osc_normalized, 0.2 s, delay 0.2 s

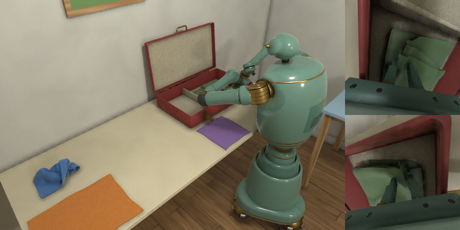R 489 -128 68, 41 0 -91, -91 -1 -41, 28. L 488 58 68, 41 1 -91, 91 0 41, 24. Base. Camera -535 1309 1037, 64 -51 -57, -64 -76 -4

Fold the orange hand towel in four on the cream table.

[-0.012, 0.003, 0.021, 0.000, 0.000, 0.000, 0.50, -0.007, -0.002, 0.015, 0.000, 0.000, 0.000, 0.49, 0.000, 0.000, 0.000]
